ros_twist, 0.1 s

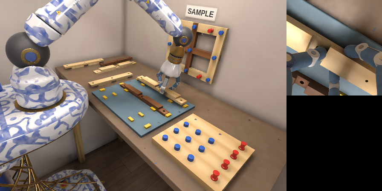R 534 -149 893, -1 21 -98, -3 -98 -21, 34, tips 0 -22 144, 23 13 145, -23 13 145. Base. Camera -25 -615 1276, 58 63 -51, 76 -65 6

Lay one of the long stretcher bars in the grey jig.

twist: {linear: {x: 0.007, y: 0.005, z: -0.025}, angular: {x: 0.00, y: 0.00, z: 0.00}}
gripper: {position: 0.019}
thumb: {thumb_x: 0.000, thumb_y: 0.000, thumb_z: 0.000}
index: {index_x: 0.009, index_y: 0.001, index_z: 0.000}
middle: {middle_x: 0.001, middle_y: 0.013, middle_z: 0.000}
cmd_vel: {linear: {x: 0.000, y: 0.000}, angular: {z: 0.00}}
